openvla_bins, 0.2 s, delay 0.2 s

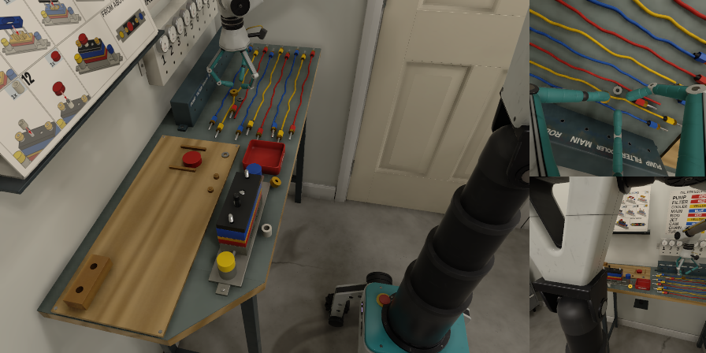R -78 -262 1144, 3 70 71, -30 69 -66, 31, tips 0 -22 167, 19 11 167, -19 11 167. Base. Camera 663, -3 -69 -72

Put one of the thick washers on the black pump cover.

128 129 129 128 128 128 44 128 128 128 128 128 128 128 128 128 128 128 128
